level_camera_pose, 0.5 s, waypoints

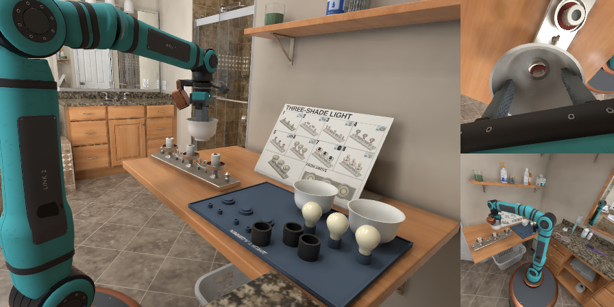R -95 172 1018, 1 100 -1, -15 0 -99, 73. Base. Camera 1156, 1 26 97, 100 -5 0
R476543504501600499485500401073 B500500500

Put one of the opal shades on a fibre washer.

R451543526500600500484500401078
